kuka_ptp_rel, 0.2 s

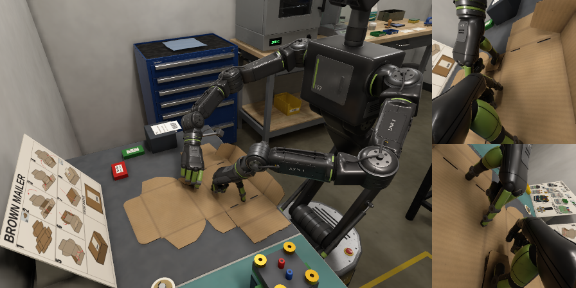R joints 72 19 -84 54 107 -39 -60, 645 -33 15, 27 10 -96, 26 95 17, 27, tips 17 17 107, 17 74 107, 6 43 74, -10 40 66, -21 39 59. L joints 68 30 -77 79 77 -50 -11, 566 59 14, 2 -1 -100, -56 83 -2, 70, tips 15 13 122, 16 -101 125, 6 -43 74, -10 -40 66, -21 -39 60. Torso joints 422. Base. Camera 912 670 687, -38 -74 -56, -88 47 -3

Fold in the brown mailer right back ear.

R: PTP_REL {A1 -0.21, A2 -0.62, A3 -0.02, A4 -0.59, A5 -0.24, A6 -0.05, A7 -0.15}
R: GRIP(25.3)
L: GRIP(55.0)
